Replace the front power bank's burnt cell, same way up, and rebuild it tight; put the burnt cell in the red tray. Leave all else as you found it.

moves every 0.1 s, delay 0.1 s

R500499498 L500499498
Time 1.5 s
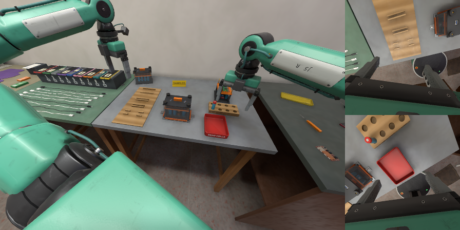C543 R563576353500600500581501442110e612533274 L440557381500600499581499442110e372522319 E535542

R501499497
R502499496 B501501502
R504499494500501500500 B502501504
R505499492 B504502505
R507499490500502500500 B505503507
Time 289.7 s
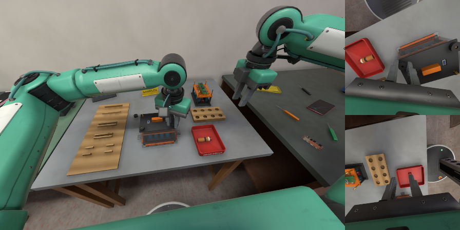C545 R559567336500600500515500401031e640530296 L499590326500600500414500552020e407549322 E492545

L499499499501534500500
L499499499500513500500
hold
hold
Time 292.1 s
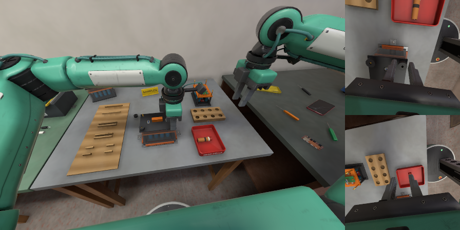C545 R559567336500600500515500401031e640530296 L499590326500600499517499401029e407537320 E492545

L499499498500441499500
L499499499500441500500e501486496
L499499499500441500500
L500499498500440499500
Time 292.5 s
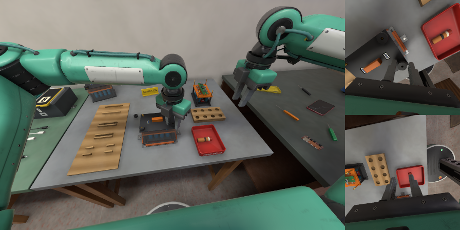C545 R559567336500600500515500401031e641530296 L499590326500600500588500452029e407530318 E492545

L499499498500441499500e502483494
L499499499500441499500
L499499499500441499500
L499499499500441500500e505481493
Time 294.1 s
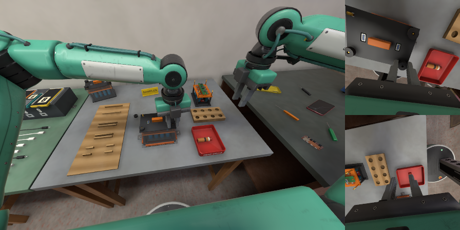C545 R559567336500600500515500401031e641530296 L499590326501600499599500513021e407525316 E492545

L499499499501559500500
L500499499501559501500e501514505
L500499499500559501500
L499499499500560501500
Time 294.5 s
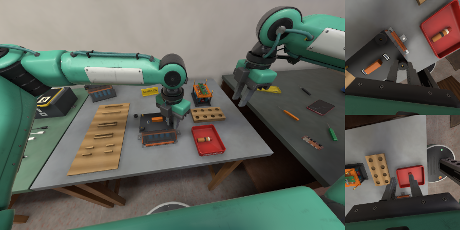C545 R559567336500600500515500401031e641530296 L499590326501600499579499439021e406532318 E492545

L499499499501560500500e501515504
L499499499501560500500
L499499499501560500500
L499499499501560500500e502512503
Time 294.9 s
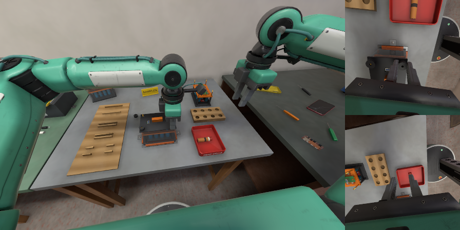C545 R559567336500600500515500401031e641530296 L499590326500600499490499400021e406539320 E492545

L499499498501559500500
L499499498501559500500
L499499499500560500500e502510502
L499499499500560500500
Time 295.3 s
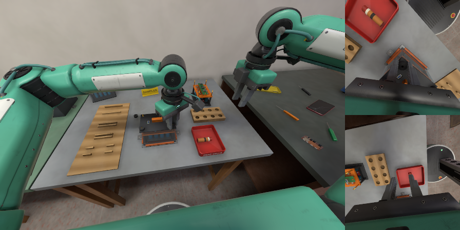C545 R559567336500600500515500401031e640530296 L499591326500600499416500445021e407545321 E492545

L499499499501559500500
L499499499501560500500e503510502
L499499499500560500500
L499499499500559501500
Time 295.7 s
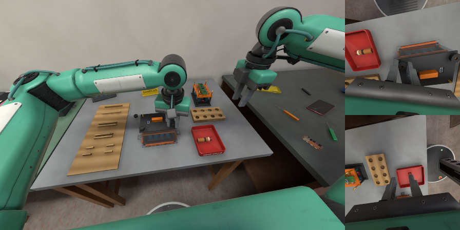C545 R559567336500600500515500401031e640530296 L499591326500600500405500532021e407549322 E492545

L499499499501556501500e501507501
L499499499501535500500
L499499499500512500500
hold
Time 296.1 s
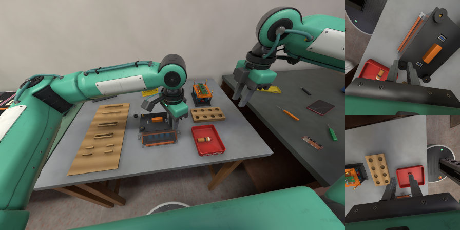C545 R559567336500600500514500401031e640530296 L499590326500600500451500587021e408551323 E492545

hold
L499499499501500500510
L499499499501500500508
L499499499500500500500
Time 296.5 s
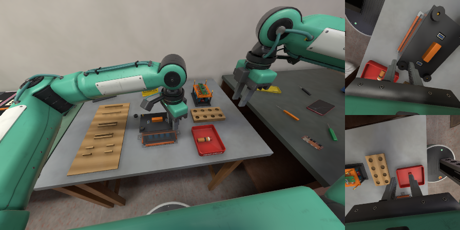C545 R559567336500600500515500401031e640530296 L499590326500600500453500588029e408552323 E492545

hold
L499499498500496500500
L499499498500475500500
L499499499500453500500e499493499
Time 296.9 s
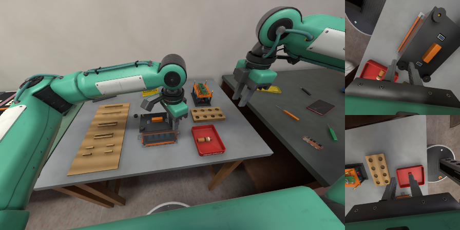C545 R559567336500600500515500401031e641530296 L499590326500600500447500585029e408551323 E492545

L499499499500443500500
L499499499500441500500
L500500499500440499500e498489498
L500499499500440499500
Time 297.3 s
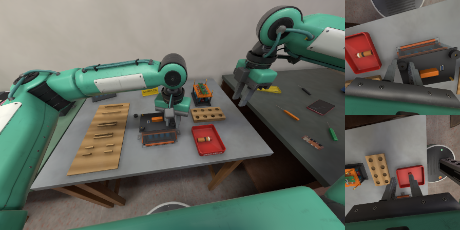C545 R559566336500600500515500401031e640530296 L499590326500600500401500516029e407548322 E492545

L499499499500441500500
L499499499500441500500
L499499499500441500500e499489498
L499499498500441499500
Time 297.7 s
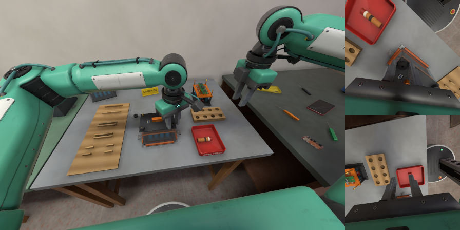C545 R559566336500600500515500401031e640530296 L499590326500600500426499432029e407544321 E492545

L499499499500441499500
L499499499500441500500e499487497
L499499499500441500500
L500499499500440500500
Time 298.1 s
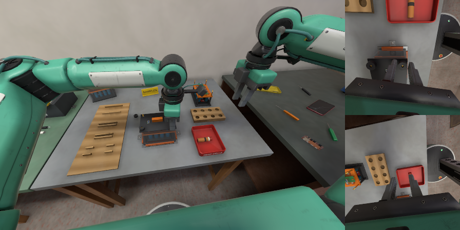C545 R559567336500600500515500401031e641530296 L499590326500600500507500400029e406538320 E492545

L499499499500441499500e500487496
L499499499500441499500
L499499498500441499500
L500499499500441500500e502484496
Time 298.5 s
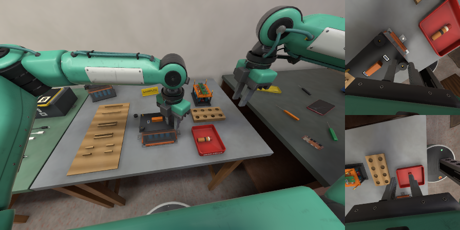C545 R559566336500600500515500401031e641530296 L499590326500600500582500443029e406532318 E492545

L499499499500440500500
L499499499500441499500e502483494
L499499498500441499500
L499499498500441499500
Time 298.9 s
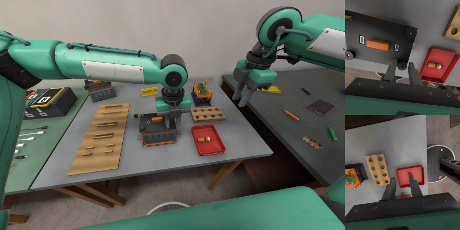C545 R559567336500600500514500401031e640530296 L499590326500600500596500528029e407524316 E492545

L499499499500440499500e504482493
L500499499500444499471
L500499499500465500500
L499499499500487500500
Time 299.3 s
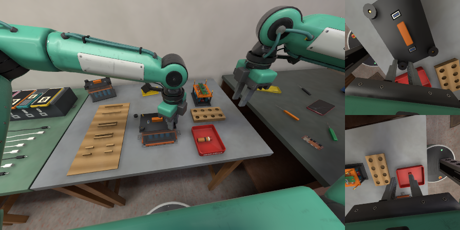C545 R559566336500600500515500401031e641530296 L499590326500600500550500587025e409517313 E492545

L499499499
L499499499500504500500
L499499499500525500500
L499499499500548500500e496516507
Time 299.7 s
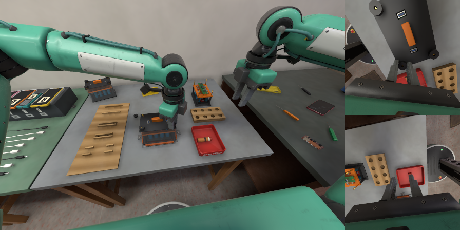C545 R559566336500600500515500401031e640530296 L499590326500600500546500589020e409516313 E492545

L499499499500558500500
L499499499500560500500
L499499499500559500500e498519507
L499499499500559500500
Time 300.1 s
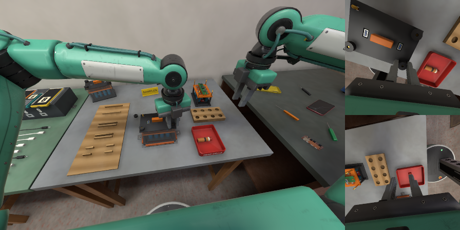C545 R559567336500600500515500401031e641530296 L499590326500600500594500534020e407524316 E492545

L499499499500560500500
L499499499500559500500e500516505
L499499499501560500500
L500499499501560500500
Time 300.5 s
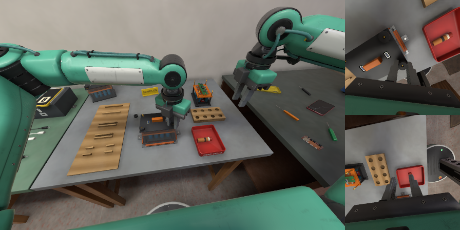C545 R559567336500600500514500401031e641530296 L499590326501600499579499439020e406531318 E492545

L499499499500559501500e502513504
L499499499500560501500
L500499498501560500500
L500499498501559500500e500512503
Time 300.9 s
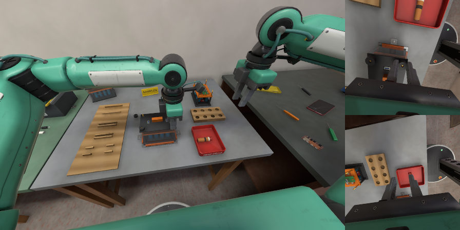C545 R559567336500600500515500401031e640530296 L499590326500600499502499400020e406537320 E492545

L499499498501560500500
L499499498500560500500
L499499499500560500500
L499499499501561500500e502510502
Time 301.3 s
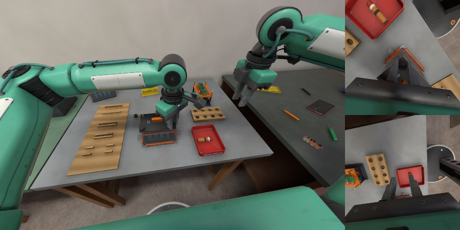C545 R559567336500600500515500401031e641530296 L499590326500600499431499428020e406543321 E492545

L499499499501560500500
L499499499500560500500
L499499499500559500500e503510502
L499499499501560500500
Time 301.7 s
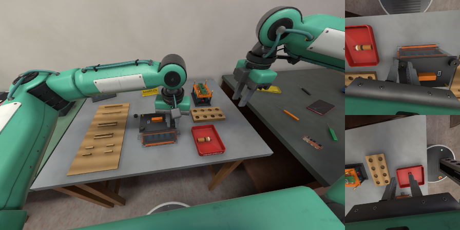C545 R559567336500600500515500401031e640530296 L499590326500600499402500521020e407548322 E492545

L499499499501559501500
L499499499501556501500e502506501
L499499499500535500500
L499499499500513500500
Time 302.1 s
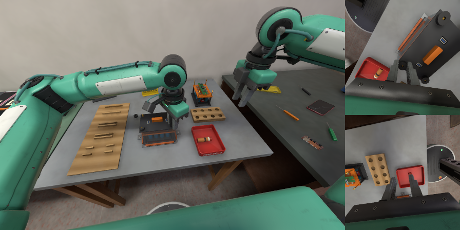C545 R559567336500600500514500401031e640530296 L499590326500600500449500586020e408551323 E492545

hold
hold
L498499499500499500510
L498499499500499500509
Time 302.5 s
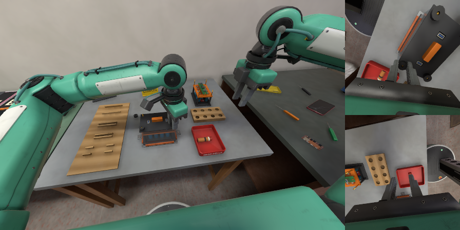C545 R559566336500600500515500401031e640530296 L499590326500600500454500589020e408552323 E492545

hold
hold
L500500498500496500500
L500500498500475500500
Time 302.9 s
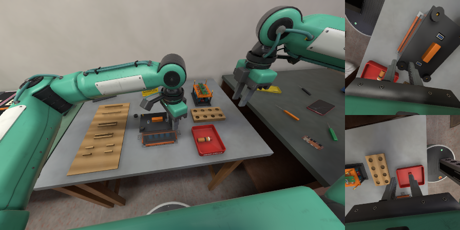C545 R559566336500600500515500401031e641530296 L499590326500600500452500588029e408552323 E492545

L500499499500453500500
L499499499500443500500e500491499
L499499499500441500500
L499499499500440500500
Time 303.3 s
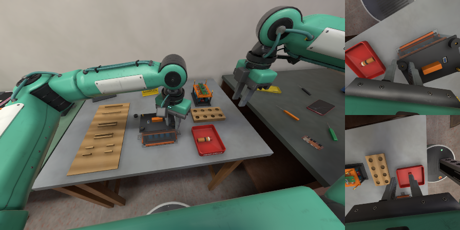C545 R559567336500600500515500401031e640530296 L499591326500600500407500537029e408550322 E492545

L499499499500441499500e498490498
L499499499500440499500
L499499499500440500500
L499499499500440500500e500489498
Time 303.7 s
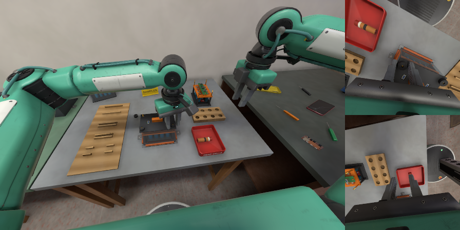C545 R559567336500600500515500401031e641530296 L499591326500600499413500452029e407545322 E492545

L500499499500439500500
L499499498500441500500
L499499499500441499500e499488497
L499499499500441499500
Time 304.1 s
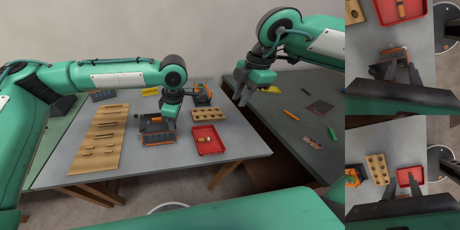C545 R559567336500600500515500401031e641530296 L499591326500600499484499401029e407541321 E492545

L499499498500441500500
L499499499500440500500e500485496
L500499499500440499500
L499499499500440499500
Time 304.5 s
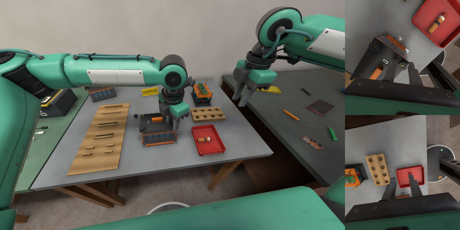C545 R559567336500600500514500401031e641530296 L499590326500600500567500426029e406534319 E492545

L499499499500440500500e501485496
L499499499500441500500
L500499498500440499500e502483494
L500499498500440499500
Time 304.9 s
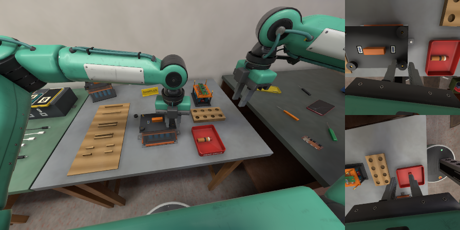C545 R559567336500600500515500401031e641530296 L499591326500600500600500506029e407528317 E492545

L499499499500440499500
L499499499500440499500e503481493
L499499499500444499471
L499499499500466500500
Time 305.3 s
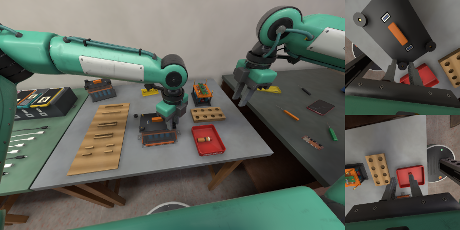C545 R559567336500600500515500401031e641530296 L499590326500600500558500582029e408519314 E492545

L499500499500487500500
hold
L499500499500504500500
L499500499500526500500
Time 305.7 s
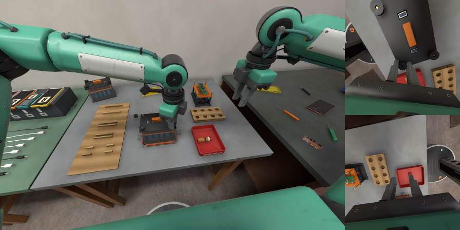C545 R559567336500600500515500401031e640530296 L499590326500600500540500592020e409516313 E492545

L499500499500548500500
L499500499500558500500e498520508
L499500499500560500500
L499500499500560501500
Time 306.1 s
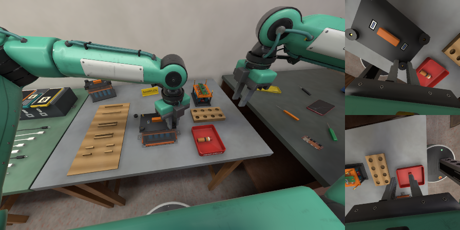C545 R559567336500600500515500401031e641530296 L499590326501600500590500545020e407522315 E492545

L499500499500559501500e499517506
L499500499500559500500
L499500499500560500500
L499500499501560500500e502516505
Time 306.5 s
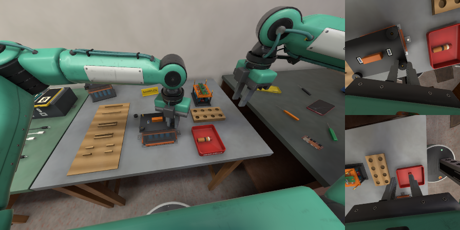C545 R559567336500600500515500401031e640530296 L499590326501600499595499469020e406530318 E492545

L499500499501560501500
L499500499501559501500
L499500499501560500500e501512503
L499500499500560500500
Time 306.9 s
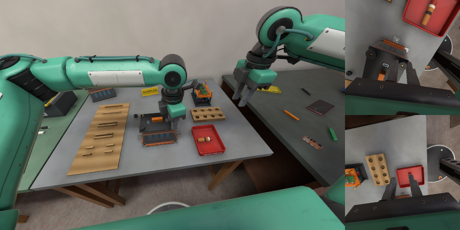C545 R559567336500600500515500401031e641530296 L499590326500600499524499403020e406537320 E492545

L499500499501560500500
L499500499501560500500
L499500499501560500500e503512503
L499500499501559500500
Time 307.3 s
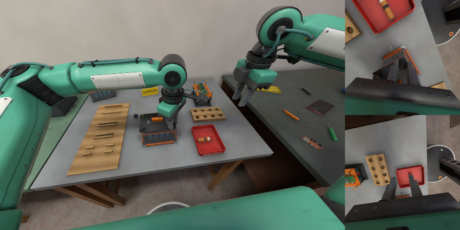C545 R559567336500600500515500401031e640530296 L499590326500600499438499421020e406543321 E492545

L499500499501559500500
L499500499501559500500e502508501
L499500499501560500500
L499500499501560501500
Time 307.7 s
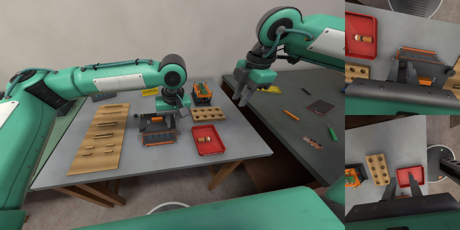C545 R559566336500600500514500401031e640529296 L499590326500600500400500498020e407546322 E492545

L499500499501560501500
L499500499500560500500e501507501
L499500499500557500500
L499500499501537500500
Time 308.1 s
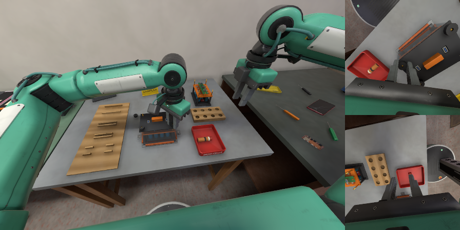C545 R559566336500600500515500401031e640530296 L499590326500600500435500576021e407550322 E492545

hold
L499500499500503500500
hold
L498500499500503501500
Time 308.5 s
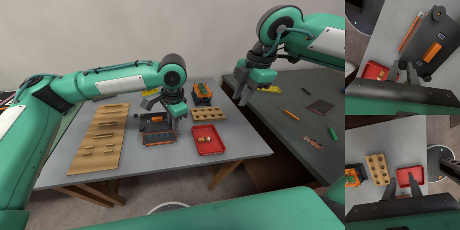C545 R559566336500600500515500401031e640530296 L499590326500600500453500588021e408551323 E492545

L498500499500515501500
L499500499500526500500
L499500499500520500500
hold
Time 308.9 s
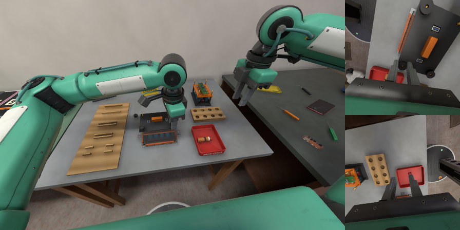C545 R559566336500600500515500401031e640530296 L499590326500600500475500597020e408552323 E492545

hold
hold
L499499499500500500514
hold
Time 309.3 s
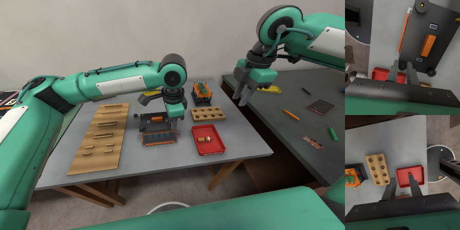C545 R559566336500600500515500401031e640530296 L499590326500600500478500598020e408553323 E492545

hold
hold
L499495499501496500500
L499488499501489500500
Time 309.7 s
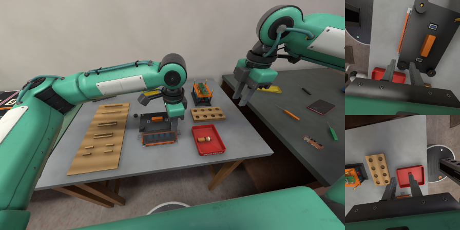C545 R559566336500600500515500401031e640530296 L499590326500600500477500597034e408553323 E492545

L497481500500481500500e498483498
L493478503500472499500e492467493
L484481510500464499500e483470490
L471492519500460500500e475487489
